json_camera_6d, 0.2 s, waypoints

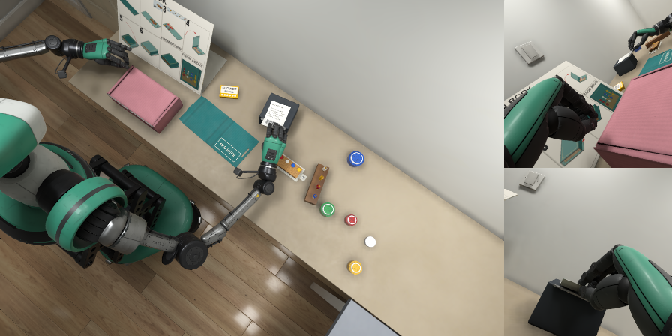R 71 -148 1130, 12 -77 62, 19 -60 -78, 0, tips 15 41 124, 23 50 125, 3 53 125, -12 51 121, -27 49 109. L -472 -381 1147, 62 19 76, -78 12 61, 0, tips 15 -41 124, 21 -51 126, 4 -49 125, -13 -51 121, -28 -90 109. Base. Camera 1162, 0 -23 -97
{"right": {"position": [0.071, -0.148, 1.130], "rotation": [-0.973, -0.216, -0.078, 0.194, -0.597, -0.778], "gripper": 0.000, "thumb": [0.015, 0.041, 0.124], "index": [0.023, 0.050, 0.125], "middle": [0.003, 0.053, 0.125], "ring": [-0.012, 0.051, 0.121], "little": [-0.027, 0.049, 0.109]}, "left": {"position": [-0.472, -0.381, 1.147], "rotation": [-0.022, 0.975, -0.221, -0.784, 0.120, 0.609], "gripper": 0.000, "thumb": [0.015, -0.041, 0.124], "index": [0.021, -0.051, 0.126], "middle": [0.004, -0.049, 0.125], "ring": [-0.013, -0.051, 0.121], "little": [-0.028, -0.090, 0.109]}, "base": [0.000, 0.000, 0.000]}

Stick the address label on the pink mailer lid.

{"right": {"position": [0.069, -0.176, 1.062], "rotation": [-0.973, -0.216, -0.078, 0.195, -0.599, -0.777], "gripper": 0.001, "thumb": [0.019, 0.066, 0.112], "index": [0.019, 0.034, 0.118], "middle": [0.004, 0.047, 0.122], "ring": [-0.012, 0.048, 0.120], "little": [-0.027, 0.049, 0.109]}, "left": {"position": [-0.472, -0.381, 1.146], "rotation": [-0.019, 0.975, -0.223, -0.784, 0.124, 0.608], "gripper": 0.000, "thumb": [0.016, -0.044, 0.123], "index": [0.021, -0.048, 0.124], "middle": [0.004, -0.049, 0.124], "ring": [-0.013, -0.051, 0.121], "little": [-0.028, -0.091, 0.109]}, "base": [-0.001, 0.000, 0.000]}
